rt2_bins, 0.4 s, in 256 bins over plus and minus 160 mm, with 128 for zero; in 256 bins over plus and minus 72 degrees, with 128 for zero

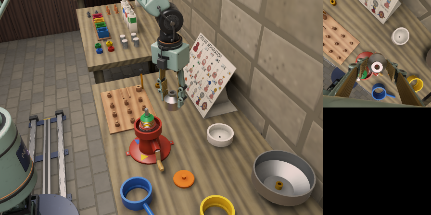R 772 -61 255, 2 0 -100, 57 -82 1, 68. Camera 487 -977 974, 20 76 -62, 96 -28 -4

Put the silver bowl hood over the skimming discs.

0 65 131 151 128 128 128 167
